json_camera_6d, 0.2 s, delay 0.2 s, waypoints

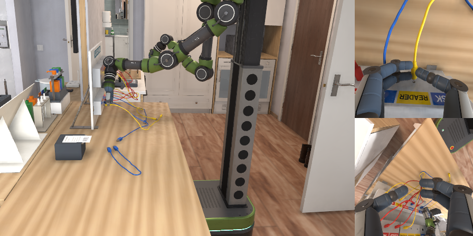R -180 -324 2218, -23 97 2, 84 21 -51, 20, tips 0 -19 130, 12 18 131, -12 18 131. L -388 -69 1825, -10 95 31, 9 32 -94, 4, tips 0 11 127, 12 -10 131, -12 -10 130. Base. Camera 1429, 5 -95 -31
{"right": {"position": [-0.180, -0.324, 2.218], "rotation": [0.499, 0.099, 0.861, 0.836, 0.206, -0.508], "gripper": 0.020, "thumb": [0.000, -0.019, 0.130], "index": [0.012, 0.018, 0.131], "middle": [-0.012, 0.018, 0.131]}, "left": {"position": [-0.388, -0.069, 1.825], "rotation": [0.991, 0.065, 0.119, 0.092, 0.320, -0.943], "gripper": 0.004, "thumb": [0.000, 0.011, 0.127], "index": [0.012, -0.010, 0.131], "middle": [-0.012, -0.010, 0.130]}, "base": [0.000, 0.000, 0.000]}

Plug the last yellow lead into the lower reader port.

{"right": {"position": [-0.180, -0.324, 2.218], "rotation": [0.506, 0.098, 0.857, 0.832, 0.209, -0.515], "gripper": 0.021, "thumb": [0.000, -0.019, 0.130], "index": [0.012, 0.018, 0.131], "middle": [-0.012, 0.018, 0.131]}, "left": {"position": [-0.393, -0.070, 1.824], "rotation": [0.989, 0.084, 0.125, 0.093, 0.318, -0.943], "gripper": 0.000, "thumb": [0.000, 0.002, 0.122], "index": [0.012, -0.001, 0.126], "middle": [-0.012, -0.002, 0.126]}, "base": [0.000, 0.001, 0.000]}
